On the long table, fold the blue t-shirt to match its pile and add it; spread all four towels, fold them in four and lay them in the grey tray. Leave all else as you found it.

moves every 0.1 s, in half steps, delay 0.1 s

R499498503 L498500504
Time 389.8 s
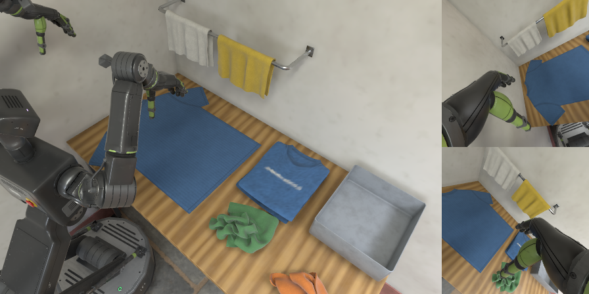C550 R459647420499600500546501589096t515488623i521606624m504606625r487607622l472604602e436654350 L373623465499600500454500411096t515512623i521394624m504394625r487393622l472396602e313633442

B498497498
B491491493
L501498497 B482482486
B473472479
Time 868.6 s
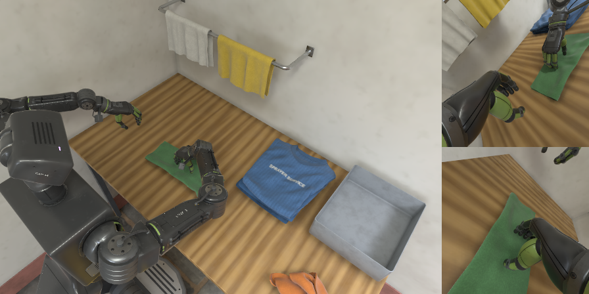C550 R460774453500600500423500564059t515514625i521587626m504590625r487589622l472591609e494704370 L402734482513599506409514460039t515480624i521426625m504426625r488426622l472424609e302683446

Rt500504499i500495499m500495500r500494500l500495501
R499504496t500501499i500495499m500494500r500492500l500492500
Rr500493500l499496500
Rt500498500i500499500m500498500r500498500l500499500
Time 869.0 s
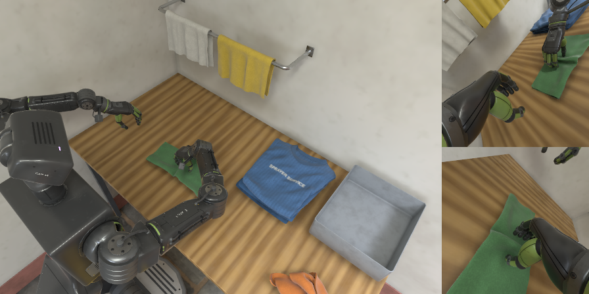C550 R460774453500600500423500564052t515517624i521583626m504585625r487581622l472583609e494704370 L402734482513599506409514460039t515480624i521426625m504426625r488426622l472424609e302683446

Rt500494500i500502500m500501500r500503500l500503500
Rt500491500i500503500m500502500r500506500l501502500
Rt500491500i500504500l501502500
Rt500492500l501502500
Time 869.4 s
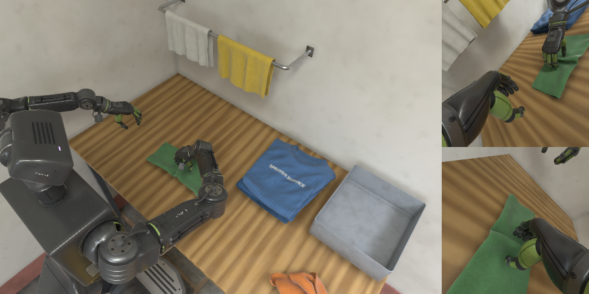C550 R460774453500600500423500564059t515511624i521584626m504586625r487586622l473586609e494704369 L402734482513599506409514460039t515480624i521426625m504426625r488426622l472424609e302683446

Rt500494500i501503500l500503500
Rt500495500m500501500
Rt499500500i500501500r500496500l500496500
Rt500508500i500497500m500498500r500494500l500494500
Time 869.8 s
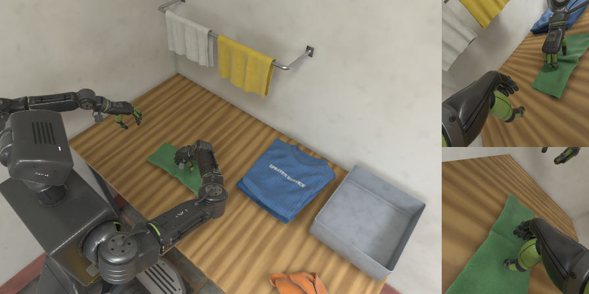C550 R460774453500600500423500564065t515507624i521586626m504586625r487586622l473588610e494704369 L402734482513599506409514460039t515480624i521426625m504426625r488426622l472424609e302683446

R501504497t501516499i500493500m500496500
Rt501520499i500491500m500495500
Rt501518498i500490499m500494499r500498500l500498500
Ri500491499m500493499r500495500l500495500
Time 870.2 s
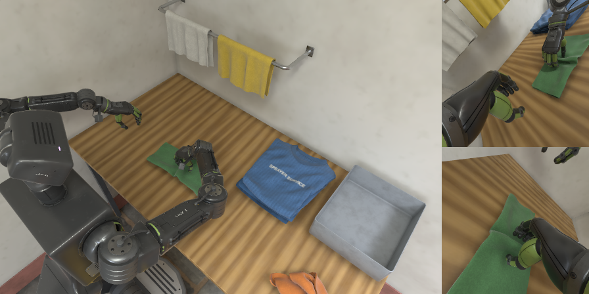C550 R460774453500600500423500564039t516525623i521578625m504581624r487580622l473582609e494704370 L402734482513599506409514460039t515480624i521426625m504426625r488426622l472424609e302683446

R499502496t500505499m500493500r500493500l500493500
Rt500500501r500493500l500493500
R499502496t500498501r500495500l500495500
R499504496t500497501i500499500r500498500l500498500
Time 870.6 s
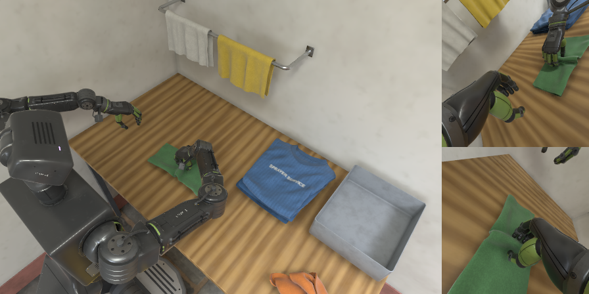C550 R460774453499600500423499564034t515526624i521574625m504575625r487572622l473574609e494704370 L402734482513599506409514460039t515480624i521426625m504426625r488426622l472424609e302683446

Rt499494501i500499501m500497501r500501500l500501500
Rt500500501m500500501r500499500l500499500
R501502494t500505499i500497500m500499500r500498500
Rm500498499r500497500l500497500
Rt500507499i500496499m500497499r500497500l500497500
R499504496t501509498i500494499m500496499
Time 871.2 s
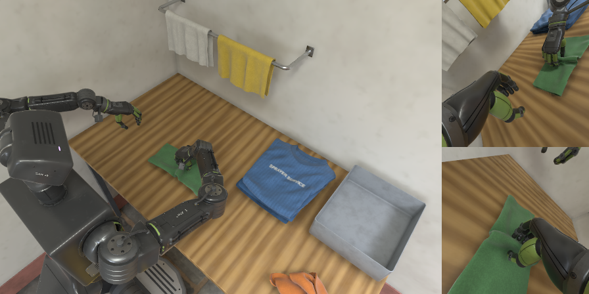C550 R460774453499600500423499564030t515529623i521572625m504574625r487570622l472572609e494704370 L402734482513599506409514460039t515480624i521426625m504426625r488426622l472424609e302683446

Rt501512498i500493499
Rt501512497i499492499m500496500r500499500l500499500
Rt501510497m500496500r500498500l500499500
Rt501508498i499493499m500495500r500497500l500498500
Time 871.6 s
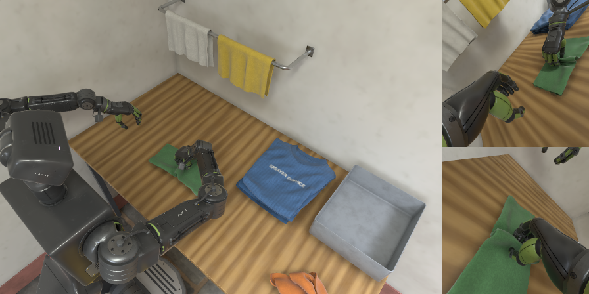C550 R460775453499600500423499563018t515536622i521568625m504570625r488567622l472570609e494704370 L402734482513599506409514460039t515480624i521426625m504426625r488426622l472424609e302683446

Rt501508498i500493499l500497500
Ri500493498r500498500
R502504496t502509497i500492498m500496499r500498500l500497500
Rt502510497
hold
R499504496
Rr500499500
Rm500497500
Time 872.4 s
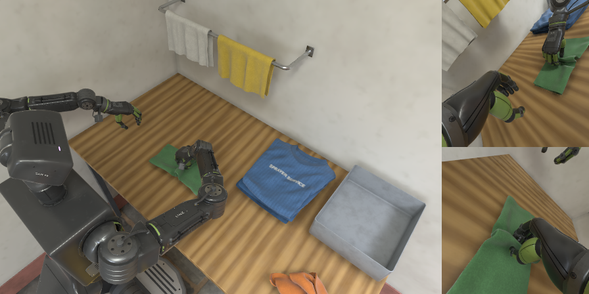C550 R460774453499600500423499563015t515537622i521566625m504568625r488564622l472566609e494704370 L402734482513599506409514460039t515480624i521426625m504426625r488426622l472424609e302683446

hold
Ri500492499l500499500
R499502496m500497499r500499500
Rm500496499
R501504494t502511496r500498500l500499500
Ri499492498
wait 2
R501492494i500492498
R501480494499500498500
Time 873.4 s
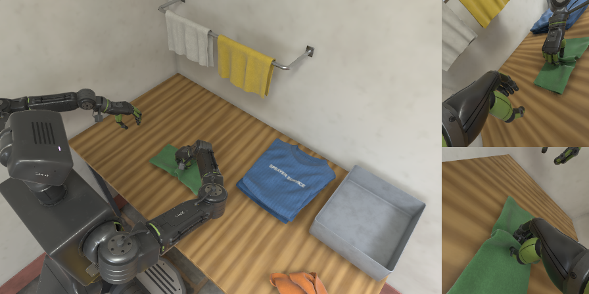C550 R460774453499600500423499563014t515537622i521566625m504566624r488563622l472564609e494704369 L402734482513599506409514460039t515480624i521426625m504426625r488426622l472424609e302683446

R501470497
R498464497
R498462497
R499460496
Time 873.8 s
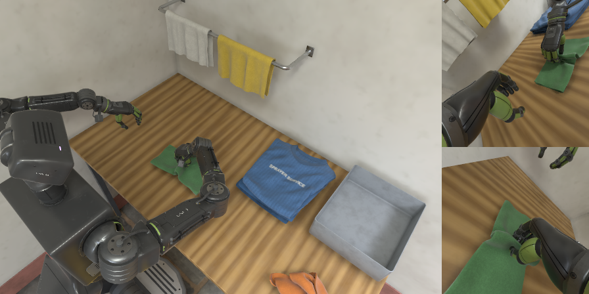C550 R460768453500600500423500563013t515537622i521565625m504566624r488562622l472564609e496700369 L402734482513599506409514460039t515480624i521426625m504426625r488426622l472424609e302683445

R501456497
R499452498e507466503
R499448498m500497500e505468504
R499446496499498498500e506470498
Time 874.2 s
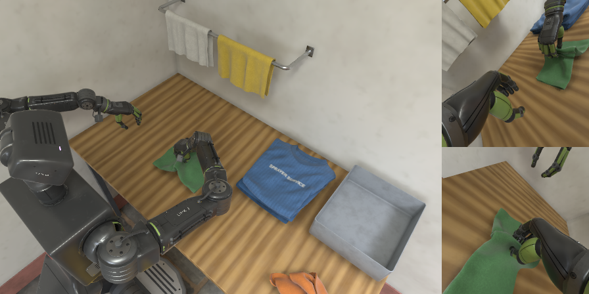C550 R460758453500600500423500563013t515537622i521565625m504565624r488562622l472564609e498694369 L402734482513599506409514460039t515480624i521426625m504426625r488426622l472424609e302683445

R499444496499500498500l500499500e506470498
R499442496t502511497i500492498r500499500e506468498
R501440497500504500500e504466502
R502444496t502512496e504466499
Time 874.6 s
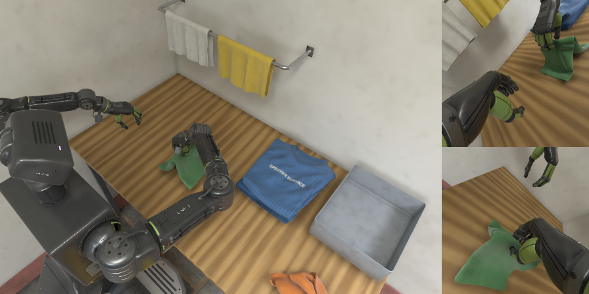C550 R460747453501600500423501564012t515537623i521565625m504565625r488562622l472564609e500687368 L402734482513599506409514460039t515480624i521426625m504426625r488426622l472424609e302683445

R504444495500504500500i499492498m500497499r500498500l501499500
R503446493i499491498
R502446496500502500500
R504450495498502501500t502512496
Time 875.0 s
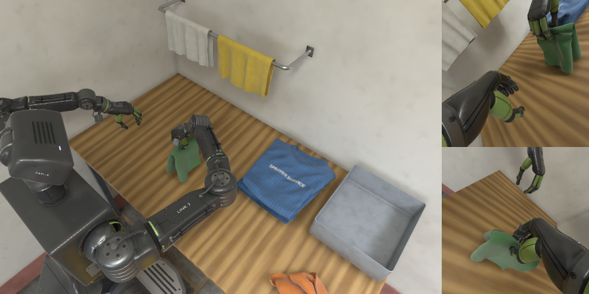C550 R461734453501600500425501566012t515538623i521565625m504565625r488561622l473563609e501680367 L402734482513599506409514460039t515480624i521426625m504426625r488426622l472424609e302683446

R504456495500504500500m500497499
R504460495l500499500
R504462495500502500500t502513496m500496499
R504464495
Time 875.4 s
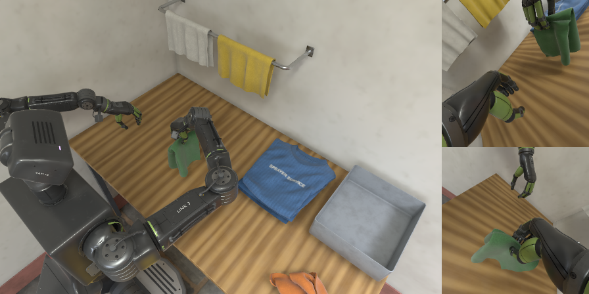C550 R461726452501600500426501567012t514538623i521565625m504564625r488561622l473562609e502676366 L402734482513599506409514460039t515480624i521426625m504426625r488426622l472424609e302683446

R502468496500502500500
R502470496i500490497r500498499e499480496
R501482494t503513495l500499500
hold
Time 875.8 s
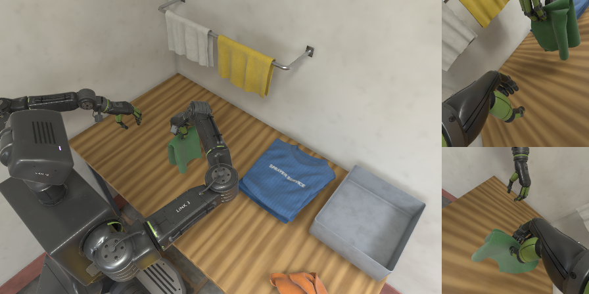C550 R462720452501600500427501568012t514538623i521565625m504564625r487561622l473562609e502673366 L402735482513599506409514460039t515480624i521426625m504426625r488426622l472424609e302683445

R501498497
hold
hold
hold
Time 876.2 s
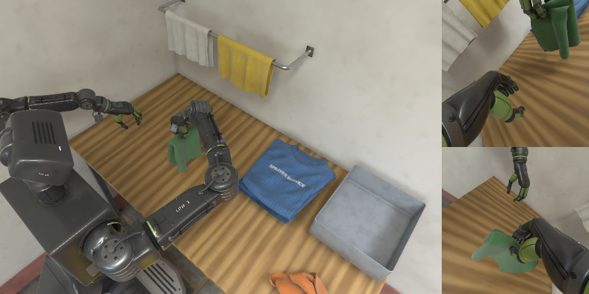C550 R462720452501600499427501568012t514538623i522565625m504564625r487560622l473561609e502673366 L402734482513599506409514460039t515480624i521426625m504426625r488426622l472424609e302683445

hold
hold
R508490490503508501500
R516484485504516502500
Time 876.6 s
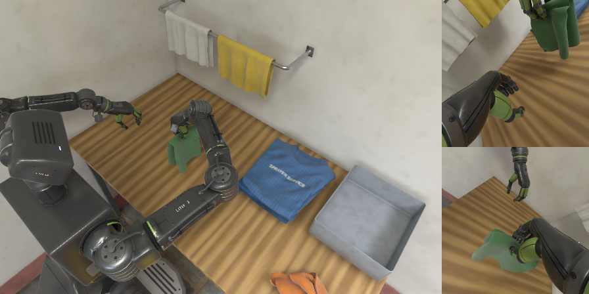C550 R462720452501600499427501568012t514538623i522565625m504564625r487560622l473561609e502672365 L402734482513599506409514460039t515480624i521426625m504426625r488426622l472424609e302683445

R523480480505518504500
R523480480507518503500
R525478479507518503500
R527480480505520504500
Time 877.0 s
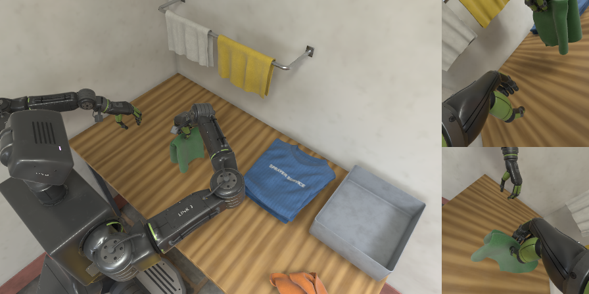C550 R467716449499600504437497578011t514538623i522565625m504564625r487560622l473561609e507670357 L402734482513599506409514460039t515480624i521426625m504426625r488426622l472424609e302683445

R529478479505522504500
R531478475507524503500e519480456
R535476473507526503500e519478452
R536476471508528505500e517482453
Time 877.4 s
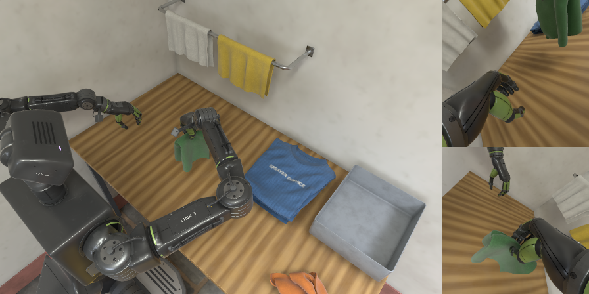C550 R474711444497600509454491588011t513538623i522564625m504564625r487560622l473561609e512666347 L402734482513599506409514460039t515480624i521426625m504426625r488426622l472424609e302683445

R541476471508528505500e517484449
R545478470508530505500e514482448
R547480469508532505500e513486446
R547480467509532503500e510484443
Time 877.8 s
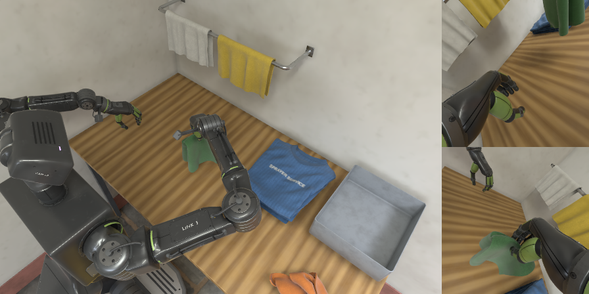C550 R482708439497599514472485595011t513538623i522564625m504564625r487561622l473561609e515663336 L402735482513599506409514460039t515480624i521426625m504426625r488426622l472424609e302683445

R551480464509534503500e509488444
R554484465509534503500e507492445
R555486464512534500500e507500445
R555486464512534497500e505504446
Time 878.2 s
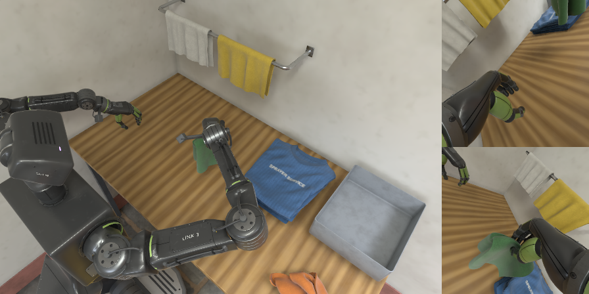C550 R496704431501597523500477597011t512538623i522564625m504564625r487561622l473561609e517661323 L402734482513599506409514460039t515480624i521426625m504426625r488426622l472424609e302683445

R555488464512532497500e503504453
R556490466514532496500
R555488467514532496500 L501496497
R553490468512530497500
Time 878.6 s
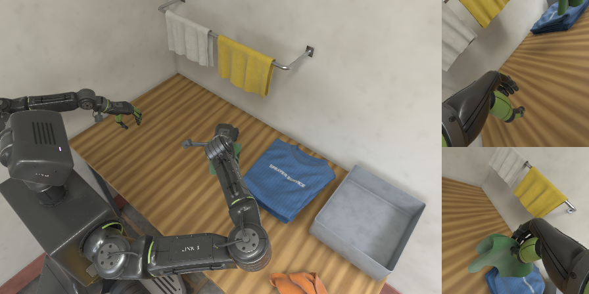C550 R508702424511594531522467592011t512538623i522564625m504564625r487561622l473561609e517663312 L402734482513599506409514460039t515480624i521426625m504426625r488426622l472424609e302683446

R552490471509528496500
R551492472509528496500
R549494473509526496500t505513496
R547494474509524496500
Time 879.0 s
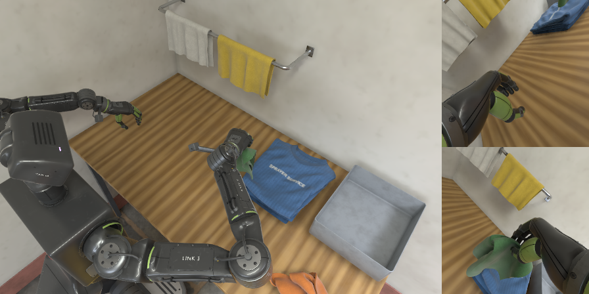C550 R520700419520591535539460583011t512538623i522564625m504564625r487561622l473561609e518667306 L402734482513599506409514460039t515480624i521426625m504426625r488426622l472424609e302683446

R544496476509522496500
R541496478508520497500m501496498e499506484
R538496478508518497500e497502485
R535496480508518497500
